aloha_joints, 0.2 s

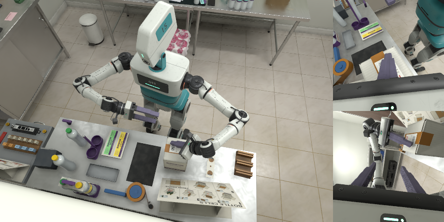R joints 87 33 -71 109 -44 43 48, 351 115 353, -23 94 -26, 6 -25 -97, 80. L joints 78 72 -62 99 -48 90 -67, 404 245 232, -10 -70 -70, -99 15 -1, 0. Torso joints 374. Base. Camera 759 391 1315, -43 -22 -88, -41 91 -2
[1.363, 1.263, -1.075, 1.720, -0.845, 1.577, -1.162, 0.00, 1.517, 0.584, -1.234, 1.898, -0.774, 0.754, 0.841, 0.62, 0.374, 0.000, 0.000, 0.000]

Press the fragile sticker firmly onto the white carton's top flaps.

[1.344, 1.314, -1.067, 1.688, -0.831, 1.633, -1.222, 0.00, 1.516, 0.579, -1.234, 1.890, -0.773, 0.757, 0.838, 0.62, 0.374, 0.000, 0.000, 0.000]
